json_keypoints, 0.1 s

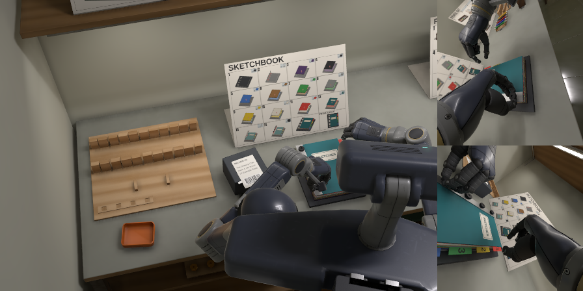R 658 27 96, 38 41 -83, 4 89 45, 9, tips 15 30 124, 15 64 126, 6 44 74, -10 40 66, -21 39 60. L 480 109 60, 0 0 -100, -77 64 0, 12, tips 15 -33 124, 23 -62 125, 6 -60 124, -10 -42 56, -22 -42 51. Base. Camera -494 141 1422, 61 18 -77, 23 -97 -4
{"right": {"points": [612.7, -22.2, 196.0, 657.8, 13.7, 89.8, 658.9, 39.6, 103.1], "thumb": [14.9, 29.6, 124.2], "index": [15.2, 63.6, 125.5], "middle": [6.4, 43.8, 74.1], "ring": [-9.6, 40.0, 66.2], "little": [-21.3, 39.3, 59.6]}, "left": {"points": [480.4, 109.5, 180.1, 467.6, 119.4, 60.1, 492.6, 98.6, 60.1], "thumb": [14.9, -33.4, 123.7], "index": [23.4, -61.7, 124.8], "middle": [6.1, -60.0, 124.2], "ring": [-10.0, -42.3, 56.1], "little": [-21.9, -42.0, 51.1]}, "base": [0.0, 0.0, 0.000]}

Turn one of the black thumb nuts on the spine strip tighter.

{"right": {"points": [612.7, -22.2, 196.1, 657.9, 13.8, 89.9, 659.0, 39.7, 103.1], "thumb": [14.9, 29.9, 124.2], "index": [15.5, 63.7, 125.7], "middle": [6.4, 43.7, 74.1], "ring": [-9.6, 40.0, 65.8], "little": [-21.1, 39.3, 59.7]}, "left": {"points": [479.6, 109.0, 180.5, 471.6, 114.9, 60.5, 487.0, 102.1, 60.5], "thumb": [14.9, -43.3, 120.6], "index": [22.4, -55.8, 123.0], "middle": [6.0, -56.4, 122.6], "ring": [-10.4, -41.8, 56.5], "little": [-21.6, -42.1, 51.2]}}
